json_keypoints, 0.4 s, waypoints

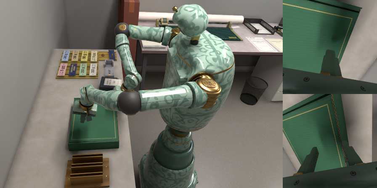R 404 -70 921, 47 0 -88, -88 0 -47, 57. L 574 68 940, 22 -13 -97, 98 0 22, 0. Base. Camera 436 915 1823, -14 -76 -63, -99 11 9
{"right": {"points": [347.7, -69.6, 1027.3, 438.0, -69.4, 939.3, 369.8, -69.8, 903.2]}, "left": {"points": [548.0, 84.2, 1055.9, 583.7, 68.5, 942.0, 564.2, 68.5, 937.6]}, "base": [0.0, 0.0, 0.000]}

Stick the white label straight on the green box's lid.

{"right": {"points": [308.0, -142.5, 1009.6, 414.7, -142.8, 947.3, 373.6, -143.0, 904.8]}, "left": {"points": [531.6, 78.4, 1062.5, 561.7, 60.7, 947.2, 542.0, 60.7, 943.8]}}
